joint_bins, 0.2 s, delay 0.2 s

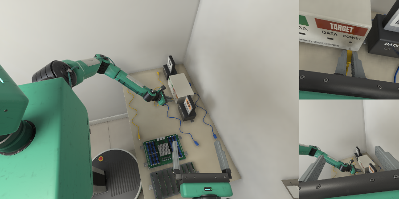R joints 31 29 -4 132 -87 67 -16, 473 -110 595, 25 96 -7, 97 -25 0, 110. L joints 26 50 -65 88 -15 -32 -93, 631 353 45, 81 -2 -58, -1 -100 1, 11. Torso joints 884. Base. Camera 317 -176 1019, 14 50 -85, 96 -26 0

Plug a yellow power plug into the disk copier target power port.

128 128 128 128 128 128 128 255 132 126 126 125 132 127 124 13 128 128 128 128
